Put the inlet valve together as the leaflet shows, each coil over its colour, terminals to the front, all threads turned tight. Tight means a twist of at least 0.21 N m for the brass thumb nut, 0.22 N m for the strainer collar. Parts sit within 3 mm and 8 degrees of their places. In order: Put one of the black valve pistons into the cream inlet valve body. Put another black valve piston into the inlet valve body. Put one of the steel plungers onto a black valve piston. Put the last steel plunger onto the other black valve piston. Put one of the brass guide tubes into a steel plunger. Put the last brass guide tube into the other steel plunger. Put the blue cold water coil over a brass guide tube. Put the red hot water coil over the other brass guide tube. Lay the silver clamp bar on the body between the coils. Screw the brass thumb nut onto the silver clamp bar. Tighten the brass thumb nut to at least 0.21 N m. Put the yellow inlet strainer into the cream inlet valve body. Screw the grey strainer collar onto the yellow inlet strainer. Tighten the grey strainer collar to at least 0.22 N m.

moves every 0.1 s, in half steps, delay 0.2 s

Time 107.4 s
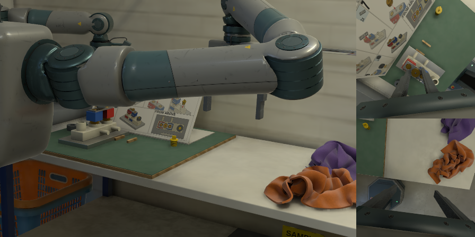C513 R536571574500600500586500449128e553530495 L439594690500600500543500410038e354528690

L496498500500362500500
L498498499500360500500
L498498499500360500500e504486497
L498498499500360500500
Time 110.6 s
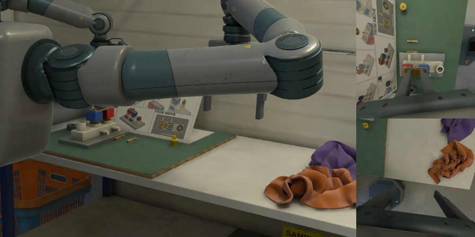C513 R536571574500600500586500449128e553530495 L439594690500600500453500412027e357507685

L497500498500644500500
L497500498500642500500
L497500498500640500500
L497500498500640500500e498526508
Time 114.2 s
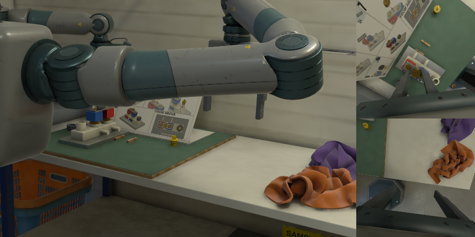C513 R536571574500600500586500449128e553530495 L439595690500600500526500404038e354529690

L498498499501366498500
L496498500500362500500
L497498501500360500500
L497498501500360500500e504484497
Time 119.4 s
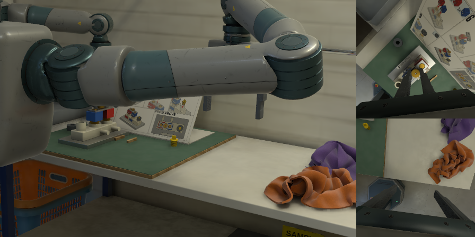C513 R536571574500600500586500449128e553530495 L440595690500600500599500513027e354525690

hold
L498498499500428500500
L497498501
hold
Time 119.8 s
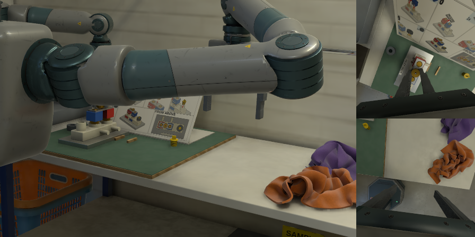C513 R536571574500600500586500449128e553530495 L440595690500600500597500524027e354525690

L497498501500506500500
L497496501500548500500
L496496503500592500500
L497496501500626500500
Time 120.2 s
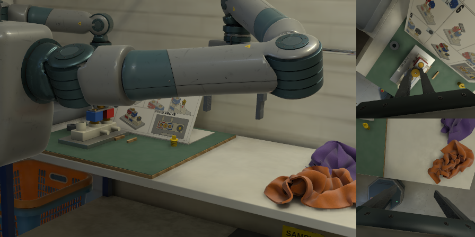C513 R536571574500600500586500449128e553530495 L440595690500600500598500520027e354525690

L496496500501638498500
L497496498503640499500e502510501
L497496498501636498500
L496498500502602501500
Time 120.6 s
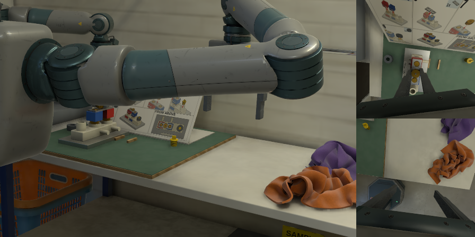C513 R536571574500600500586500449128e553530495 L440595690500600500584499446028e354528690

L496498500500558500500
hold
hold
hold
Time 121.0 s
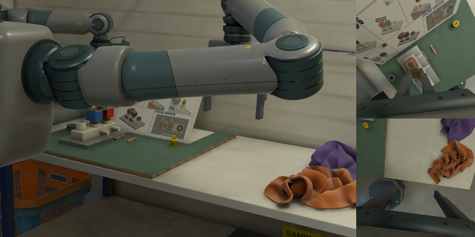C513 R536571574500600500586500449128e553530495 L440595690500600500554500416027e354528690

hold
L496498500500502500513
hold
hold
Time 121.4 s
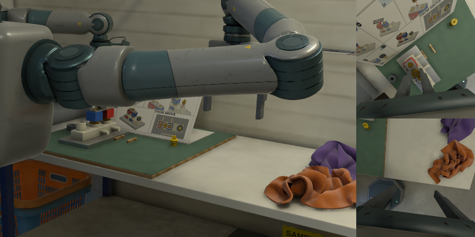C513 R536571574500600500586500449128e553530495 L440595690501600500552499415031e354529690

hold
hold
hold
hold
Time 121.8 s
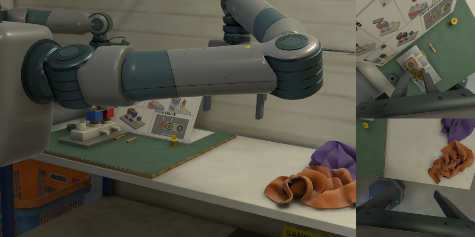C513 R536571574500600500586500449128e553530495 L439595690501600500552500414040e354529690

L500486500502498501500
L505476498502494501500
L523472492502480501500
L543480485500464500500
L567490478500442500500
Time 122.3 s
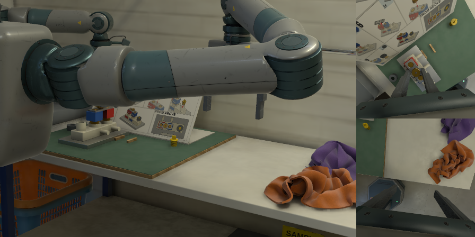C513 R536571574500600500586500449128e553530495 L441592690500600500555500417040e356527690

L585500472500422500488e589488484
L597510470500404500500e604490478
L601516467501394498500
L603522468501388498500
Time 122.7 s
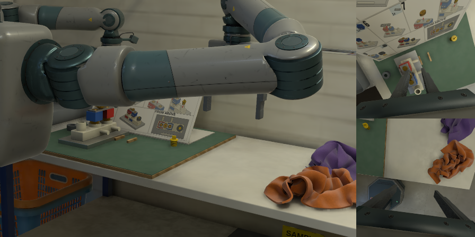C513 R536571574500600500586500449128e553530495 L452591686499600500580501440028e370524687

L603526468501386498500
L603528468501386498500
L603530468501386498500
L601532467503386499500
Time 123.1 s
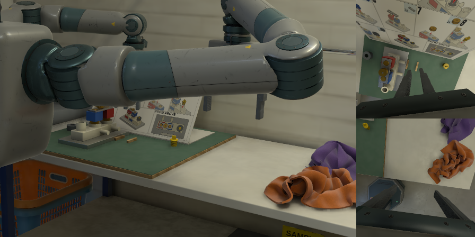C513 R536571574500600500586500449128e553530495 L471595681499600500600501503028e388525681

L598536468504386497500
L592536471504388497500
L581536474502392497500
L562532480502404497500
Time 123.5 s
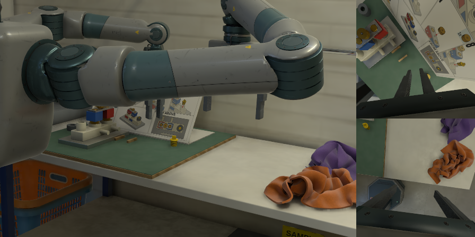C513 R536571574500600500586500449128e553530495 L488601675498600500575501566028e406529672

L546530484501420498500
L527522492501444498500
L515516494501464498500
hold
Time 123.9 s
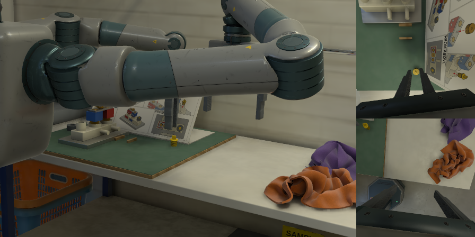C513 R536571574500600500586500449128e553530495 L500607672499600500528500596028e416533666

hold
hold
hold
L498510499501502498500
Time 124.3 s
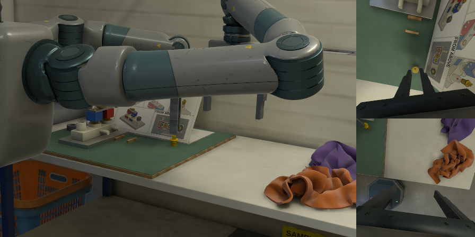C513 R536571574500600500586500449128e553530495 L501609671499600500518500598028e416533665

L498522499500504500500
L497530496500506500500
L499526497500506500500
L498516499
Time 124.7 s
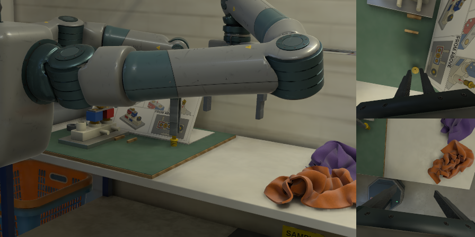C513 R536571574500600500586500449128e553530495 L501613671499600500520500598028e417535665

hold
hold
L497498498
hold
